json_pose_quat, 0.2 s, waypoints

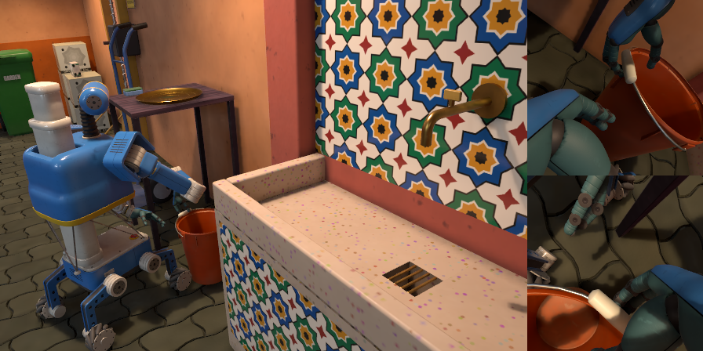R 428 -118 348, -4 -72 -69, 4 69 -72, 46, tips 15 17 124, 21 77 125, 4 77 125. L 261 -49 343, -19 -93 -31, -90 4 43, 96, tips 15 12 123, 21 -106 124, 4 -106 125. Base. Camera -940 -1659 1393, 74 55 -39, 57 -82 -5
{"right": {"position": [0.428, -0.118, 0.348], "rotation": [0.011, -0.027, -0.919, 0.392], "gripper": 0.046, "thumb": [0.015, 0.017, 0.124], "index": [0.021, 0.077, 0.125], "middle": [0.004, 0.077, 0.125]}, "left": {"position": [0.261, -0.049, 0.343], "rotation": [0.528, 0.643, -0.491, 0.258], "gripper": 0.096, "thumb": [0.015, 0.012, 0.123], "index": [0.021, -0.106, 0.124], "middle": [0.004, -0.106, 0.125]}, "base": [0.000, 0.000, 0.000]}

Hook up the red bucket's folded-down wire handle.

{"right": {"position": [0.427, -0.122, 0.372], "rotation": [0.010, -0.028, -0.922, 0.386], "thumb": [0.015, 0.016, 0.124], "index": [0.021, 0.077, 0.126]}}
